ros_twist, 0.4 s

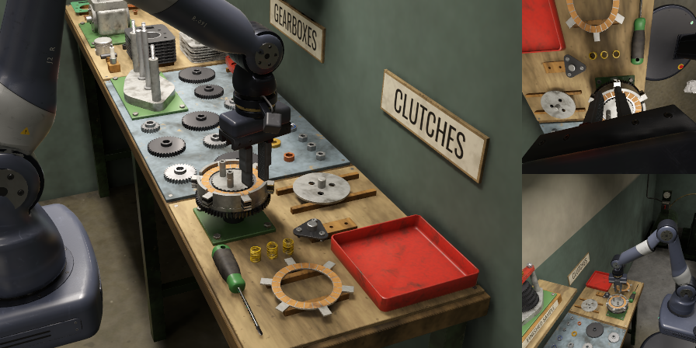R 457 32 131, 0 0 -100, -98 -21 1, 22. Base. Camera 83 -880 715, 33 79 -51, 92 -39 0

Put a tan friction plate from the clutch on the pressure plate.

twist: {linear: {x: -0.036, y: -0.017, z: -0.037}, angular: {x: 0.00, y: -0.01, z: -0.48}}
gripper: {position: 0.022}
cmd_vel: {linear: {x: 0.000, y: 0.000}, angular: {z: 0.000}}
